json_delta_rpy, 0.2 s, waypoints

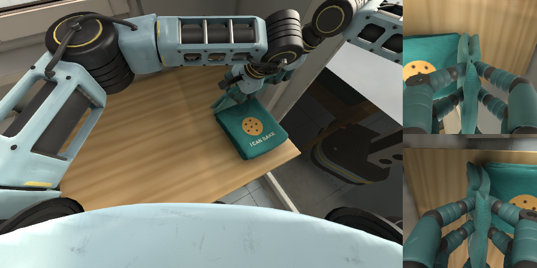R 547 -202 219, 31 24 -92, -80 -47 -39, 2, tips 18 3 127, 19 21 129, -19 20 131, -19 2 129. L 472 -94 211, 36 15 -92, 80 47 38, 1, tips 19 10 128, 19 -7 126, -19 -9 128, -19 12 129. Base. Camera 119 0 580, 47 2 -88, 3 -100 0

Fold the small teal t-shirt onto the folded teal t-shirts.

{"right": {"position": {"x": -19.6, "y": -11.8, "z": -15.2}, "rotation": {"roll": -0.5, "pitch": 1.0, "yaw": 0.0}, "grip": 0.00, "thumb": {"thumb_x": 0.0, "thumb_y": 23.9, "thumb_z": -19.4}, "index": {"index_x": 0.0, "index_y": -39.3, "index_z": -24.3}, "middle": {"middle_x": 0.0, "middle_y": -46.2, "middle_z": -33.4}, "ring": {"ring_x": 0.0, "ring_y": 37.6, "ring_z": -38.5}}, "left": {"position": {"x": -20.8, "y": -12.0, "z": -15.1}, "rotation": {"roll": -0.4, "pitch": 0.9, "yaw": -0.6}, "grip": 0.00, "thumb": {"thumb_x": -0.4, "thumb_y": -25.3, "thumb_z": -15.7}, "index": {"index_x": 0.0, "index_y": 32.3, "index_z": -24.1}, "middle": {"middle_x": 0.0, "middle_y": 35.0, "middle_z": -27.4}, "ring": {"ring_x": 0.0, "ring_y": -37.8, "ring_z": -28.8}}, "base": {"forward": -0.1, "left": 0.0, "turn_left": 0.0}}
